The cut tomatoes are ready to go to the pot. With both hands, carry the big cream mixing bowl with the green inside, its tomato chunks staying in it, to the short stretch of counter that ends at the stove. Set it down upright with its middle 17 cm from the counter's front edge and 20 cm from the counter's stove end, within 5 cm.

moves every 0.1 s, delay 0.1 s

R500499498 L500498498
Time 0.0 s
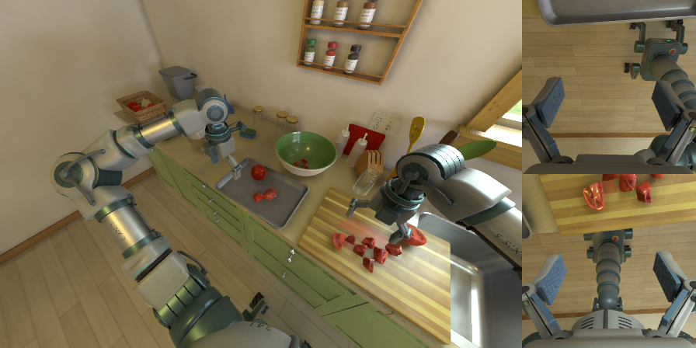C548 R568608300500600500575500434096e597567225 L469604349500600500574500433096e401573315 E541547

B503503501
B511511503
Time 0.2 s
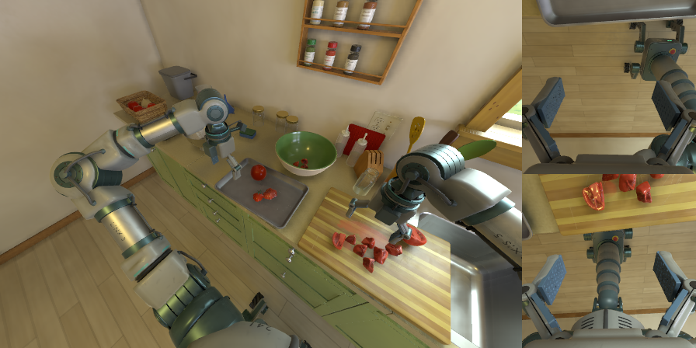C548 R568608300500600500575500434096e597567225 L469604349500600500574500433096e401573315 E541547

B522523505
B531533507
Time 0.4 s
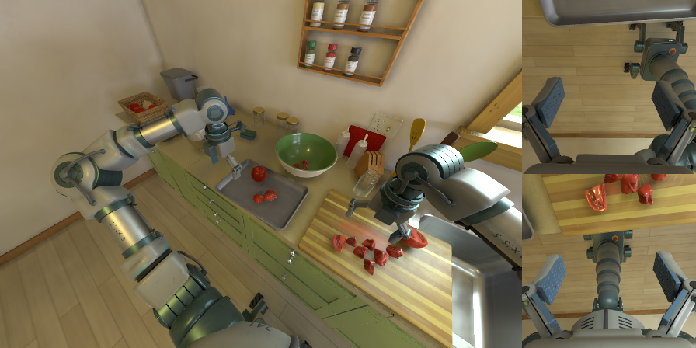C547 R568608301499600501575501434096e596567227 L469603350500600501574501433096e400573317 E541547

B537539509
B540542510
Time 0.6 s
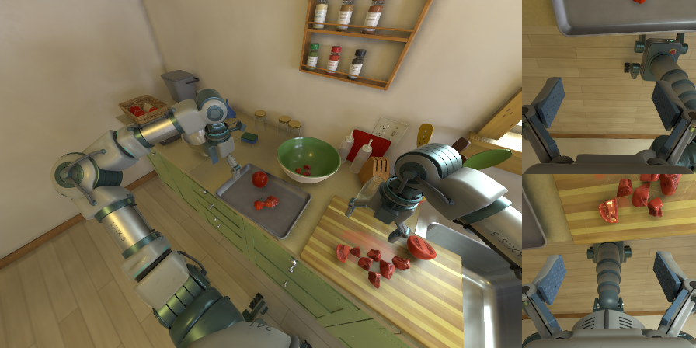C547 R567608301499600500575501434096e594567226 L468603351499600501574501433096e399574316 E541547

B539540510
R499497497 B535534509
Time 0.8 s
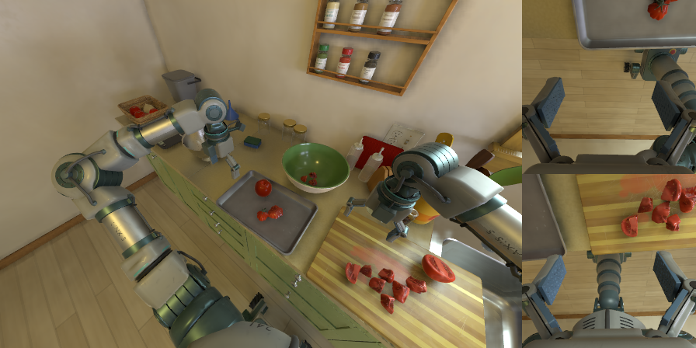C548 R567608301500600499575500434096e595567223 L468604350500600500574500433096e400574313 E541547

B527525507
B516515504
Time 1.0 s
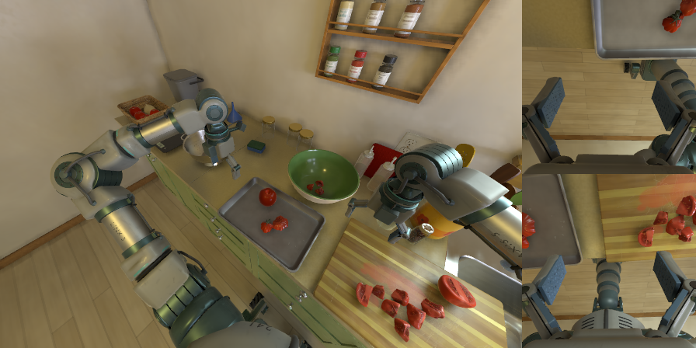C548 R568608299500600499575499434096e598567221 L470605348501600499574499433096e403573311 E541547

hold
hold
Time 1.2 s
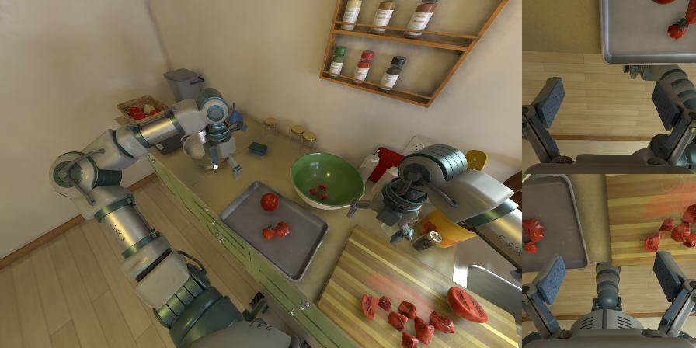C548 R569608298500600499575499434096e599567220 L471604347500600499574499433096e403572310 E541547

hold
hold
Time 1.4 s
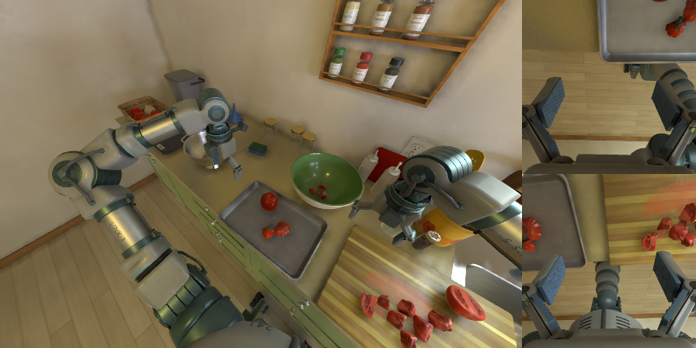C548 R570608298500600500575500434096e600567223 L471603347500600500574500433096e403572313 E541547

hold
L496502505
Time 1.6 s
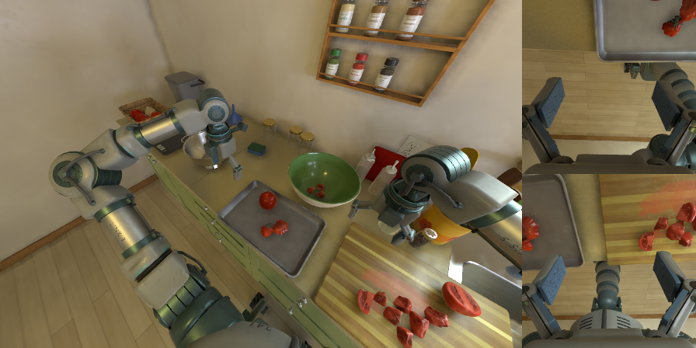C547 R569608299499600500575501434096e597567225 L470603348500600500574501433096e401572315 E541547

hold
hold
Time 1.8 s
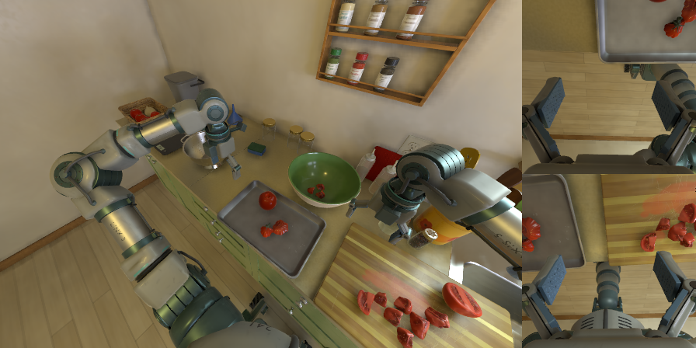C548 R568608300500600500575500434096e596567225 L469604349500600500574500433096e401573315 E541547

hold
hold
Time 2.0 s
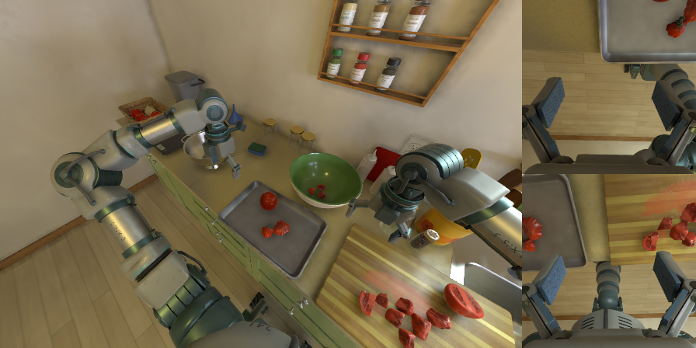C548 R568608300500600500575500434096e597567225 L469604349500600500574500433096e402573315 E541547

R505500502502500500500 L509500503501500498500 B500500500
R507501508505501499492 L517502510502499495492
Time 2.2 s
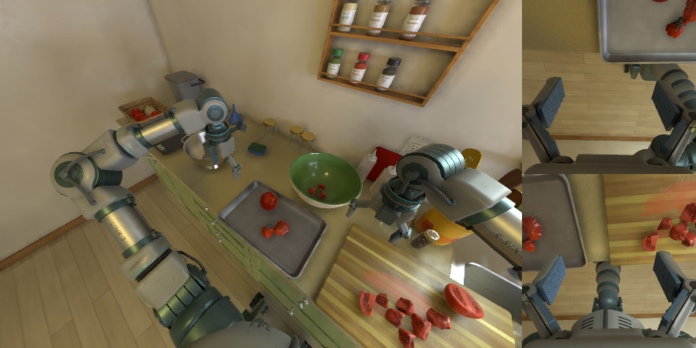C548 R568608300500600500575500434096e597567225 L470604349501600500574500433096e401573315 E541547

R511504517508502498500 L527505520503499492500
R515506523511502498489 L536507527504498490490
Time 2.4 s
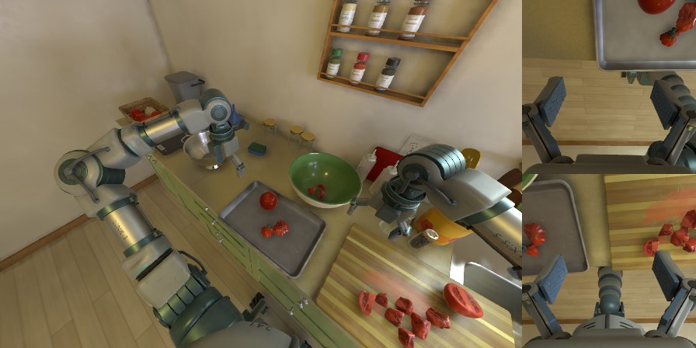C548 R570609303501600504575502433089e597568226 L474605353505600501575497434088e403573316 E541547

R517507525513501497500 L541509529504498488500
R518507524513502497495 L543509529505498487495
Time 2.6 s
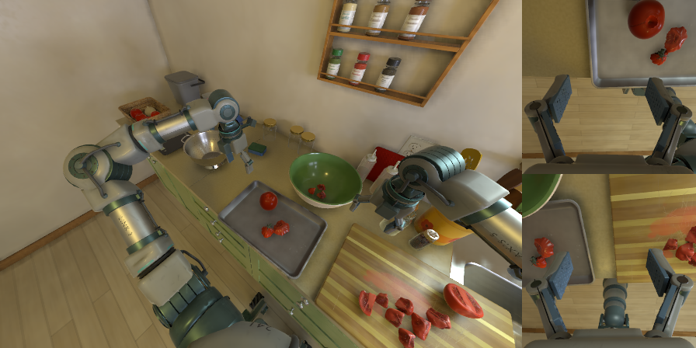C548 R574610308503599513574507433083e598569226 L483607359512599504576493435083e407571318 E541547

R517507524513502497500e504506502 L541509529505498487500
R517508524513502497495e504506502 L541509529505498487495
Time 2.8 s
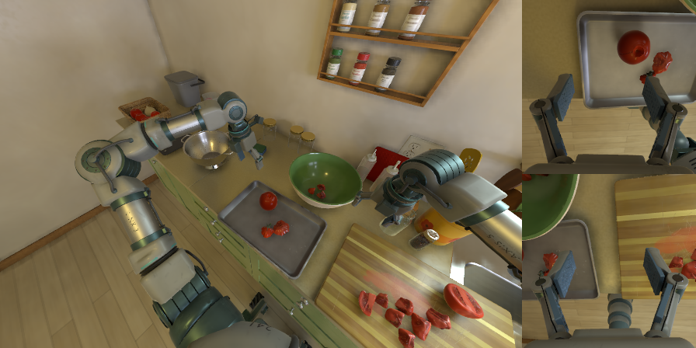C548 R578613315506597524573512432078e600571226 L494610367523597508575487436078e413571323 E541547

R516509524513502497500 L541511529506498487500
R515510525513502498495 L542512529506498487495
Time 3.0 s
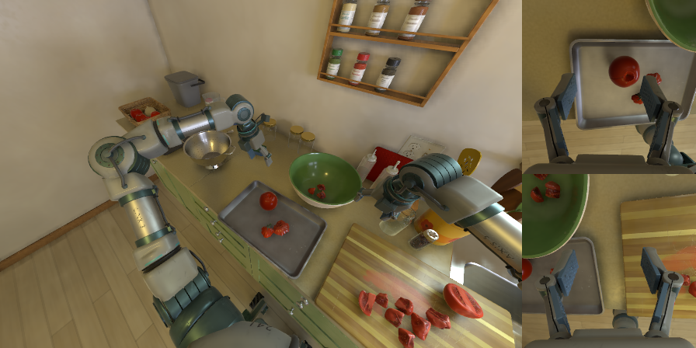C548 R581615320507595530572516433072e600572226 L501612372530595510575483436073e416571325 E541547

R515511525514502498500 L542512529505498487500
R514512524514502497495 L541513528505498487495
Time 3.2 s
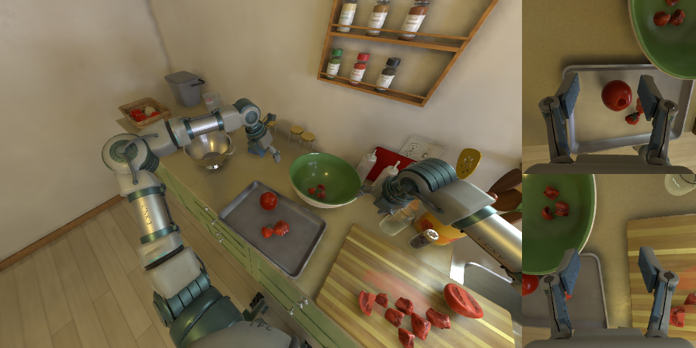C548 R584617325509592539571521433067e602574227 L510615378538592514574479437068e420571328 E541547

R513514522513502497500 L541516526506498487500
R511515520512502497500 L537519523505498488500
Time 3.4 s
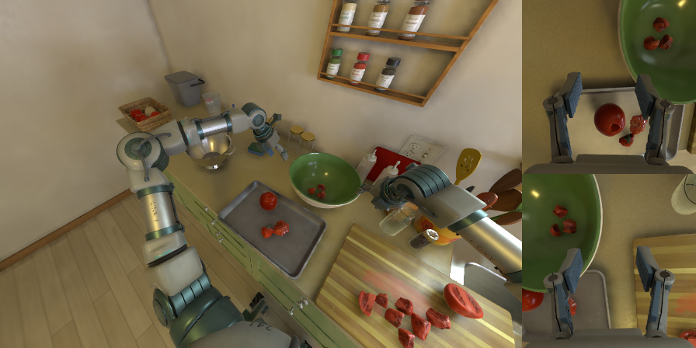C548 R587620331512587547571526434062e603576227 L519619384545588517573474437062e425573331 E541547

R507513514510501498500 L528516515504499490500
R503508508507500499500 L516511508503499493500
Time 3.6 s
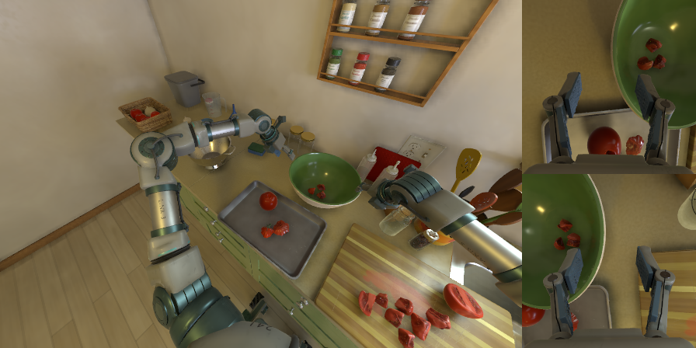C548 R589624335514583554571530436062e604579228 L527623389552583520572470437062e430575334 E541547

R501503502 L507504501
R499499499501500500497 L502499498501500498497
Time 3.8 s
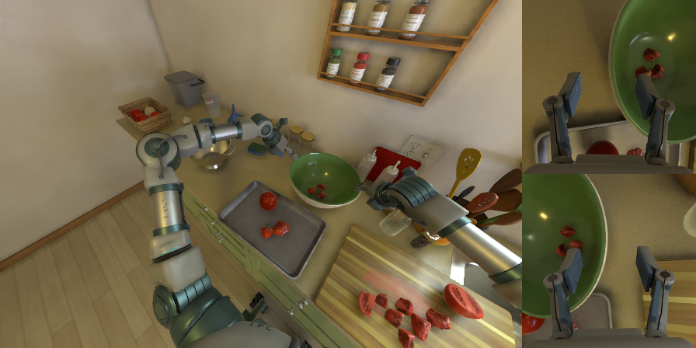C548 R590626337515581557571532437062e604580228 L529625391555581521571468437062e431576336 E541547

hold
hold
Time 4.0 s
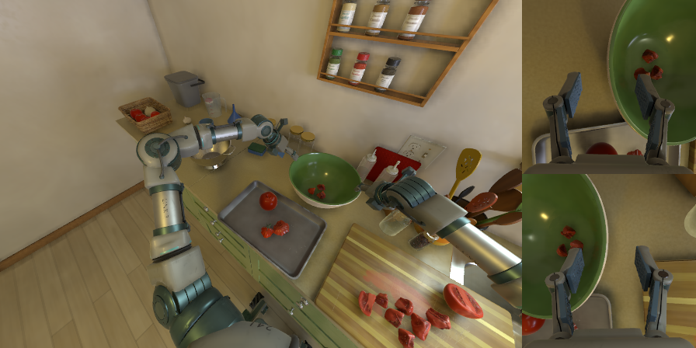C548 R590626337515581557571532437059e605580228 L530625391555580521571468437059e432577336 E541547

L500498499
hold
hold
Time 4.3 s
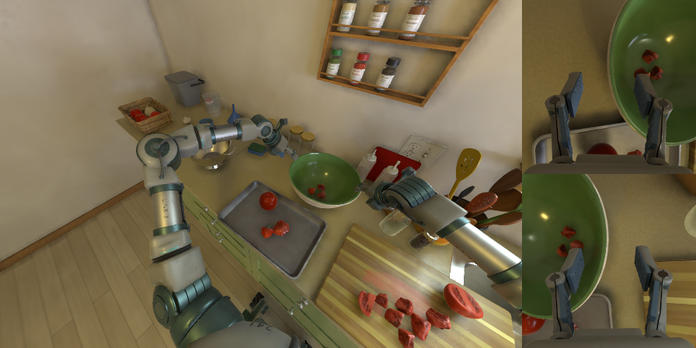C548 R590626337515581557571532437059e605580228 L530625391556580521571468437059e431577336 E541547

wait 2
R501498497 L500497497
R501497496 L500496496
hold
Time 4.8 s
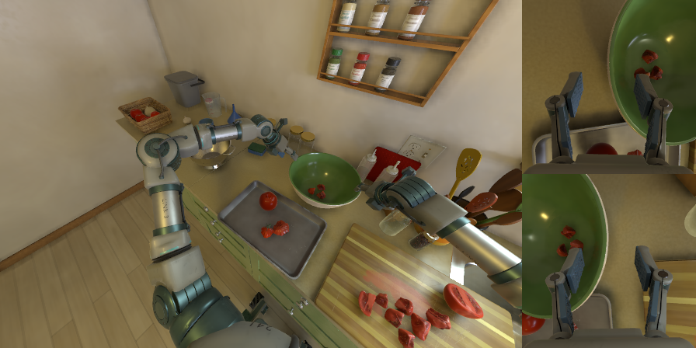C548 R590626337515581557571532437059e605580228 L530625391556580521571468437059e431577336 E541547

hold
hold
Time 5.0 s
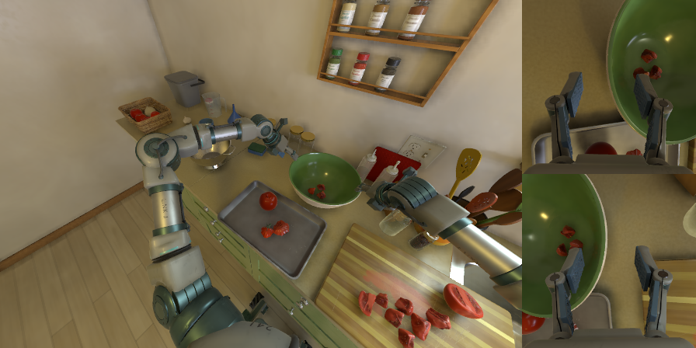C548 R590625336515581557571532437059e605580227 L530625390556580521571468437059e431577336 E541547

R498507504501500499497 L503507499500500500497
R496516509501501499491e494505513 L507516500500500500490
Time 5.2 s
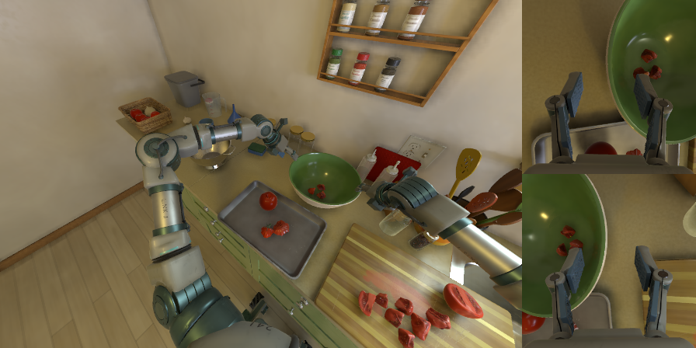C548 R590625337515581557571532437059e605581228 L530625390556580522571468437059e432577336 E541547

R499525516 L513526503
R503530520500500500494 L518531506501500500496
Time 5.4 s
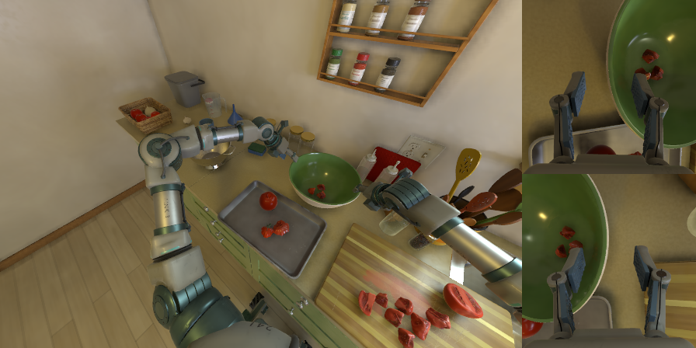C548 R589629339515580558571532437051e604581230 L531629391556580521571468437049e433578337 E541547

R504531520 L519530506
R504525516 L517524504
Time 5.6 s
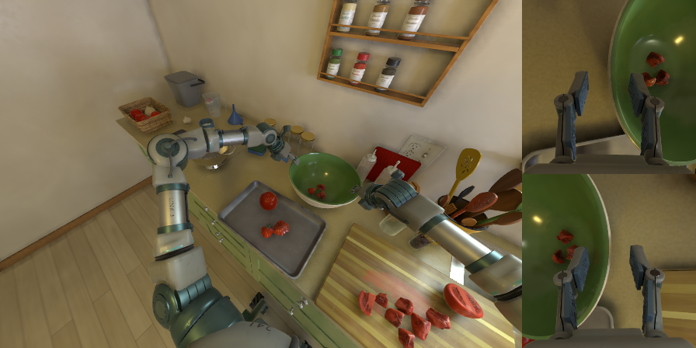C548 R590635343515580557570532437045e603584234 L535636392555580522571468437045e437579339 E541547

R503516510 L512515502500500500500
R502507505501500499500 L506507500
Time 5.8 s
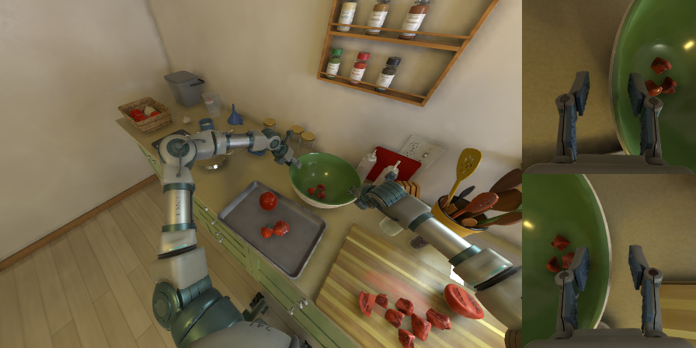C548 R590642347515581557570532437045e602588237 L539642393555580522571468437045e441581340 E541547

R500502501 L502502498
L501499498
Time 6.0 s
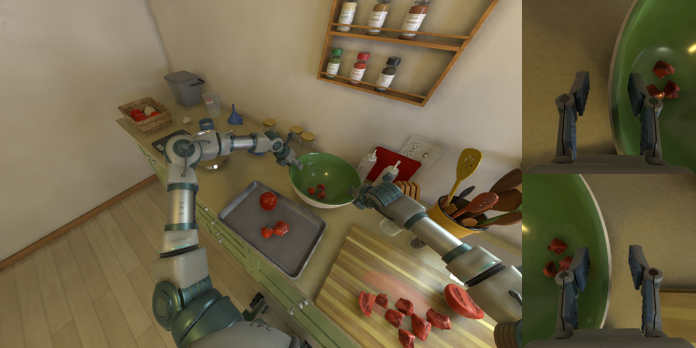C548 R591644349516580557571532437045e601590239 L540644394555581521571468437045e443582341 E541547

R500499498
R501499498500500500460 L500498499501500500460
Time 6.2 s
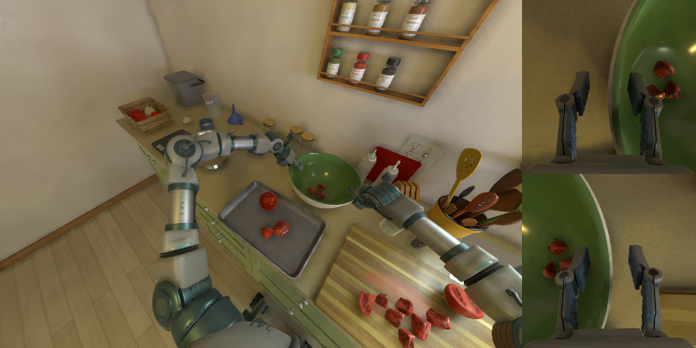C548 R591644349516580558571532437045e601590239 L541644394555580522571468437045e444582341 E541547

R501498498500500500460 L500498499500500500460
R500498498500500500460 L500498498500500500460
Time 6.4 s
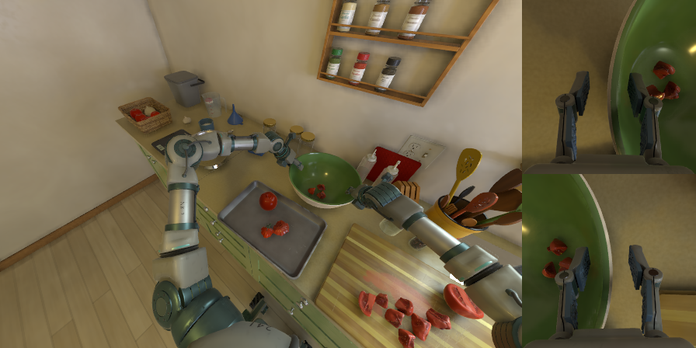C548 R591644349516580558571531437038e601590239 L541644394555580522571469437036e443582341 E541547

R499498498500500500469 L499498498500500500472
hold
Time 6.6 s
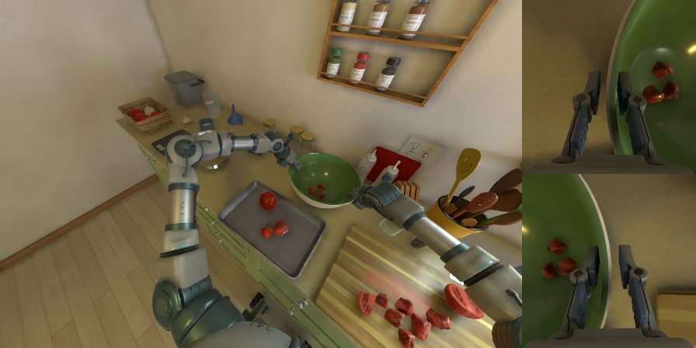C548 R590644349515580558571532437015e601590239 L541644393556580521570468436012e444582341 E541547

hold
R505500496
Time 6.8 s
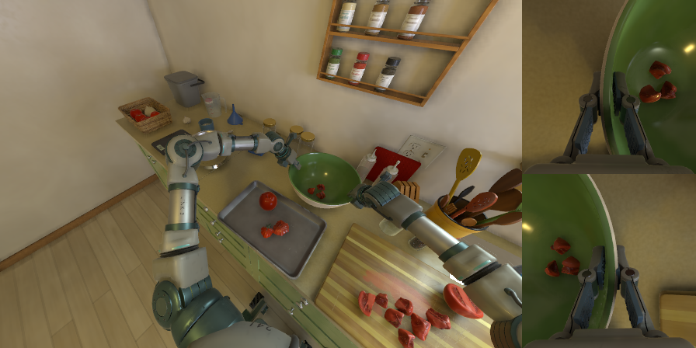C548 R589644350515580559572532438008e601590240 L542644393556580521570468436008e443582342 E541547

hold
hold
R504495496 L495495501
